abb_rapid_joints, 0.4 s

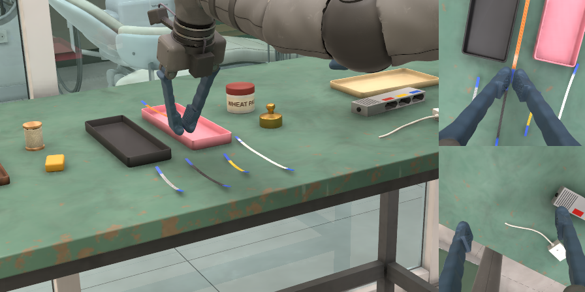R joints 91 40 -85 98 131 -117 92, 543 -188 144, 0 0 -100, 9 -100 0, 124. L joints 76 9 -66 49 93 -92 28, 752 56 67, 27 -19 -95, -57 -82 0, 4. Camera 205 1074 429, 40 -85 -33, -91 -42 -4
T_ROB_R: MoveAbsJ [90.7,39.9,-85.1,97.9,130.6,-117.2,92.4], vmax, fine, tool0;
T_ROB_R: g_MoveTo 124.0;
T_ROB_L: MoveAbsJ [76.0,9.2,-66.4,48.7,92.9,-92.2,28.1], vmax, fine, tool0;
T_ROB_L: g_MoveTo 3.6;

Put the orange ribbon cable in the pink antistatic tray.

T_ROB_R: MoveAbsJ [90.7,39.9,-85.0,97.9,130.5,-117.1,92.4], vmax, fine, tool0;
T_ROB_L: MoveAbsJ [76.6,-2.4,-67.0,36.4,86.6,-82.6,25.2], vmax, fine, tool0;
T_ROB_L: g_MoveTo 6.1;
